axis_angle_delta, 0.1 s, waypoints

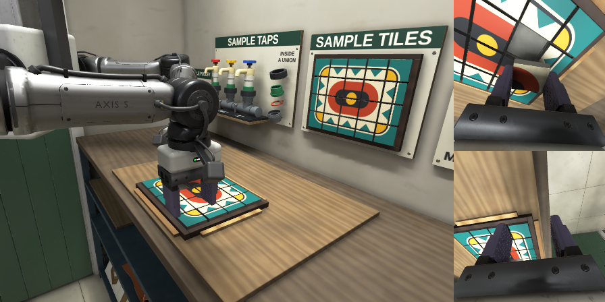R 512 -407 115, 0 0 -100, -82 -57 0, 60. L 466 -144 78, 0 0 -100, -82 57 0, 47. Base. Camera 556 -833 352, 4 95 -32, 100 -3 2

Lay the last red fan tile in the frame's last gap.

right position: -0.4 -1.2 0.4; rotation: -0.85 0.23 -0.48 0.4
left position: -0.4 -2.0 -0.6; rotation: 0.01 -0.01 -1.00 13.8; gripper: 3.9
base: 0.0 0.0 0.0
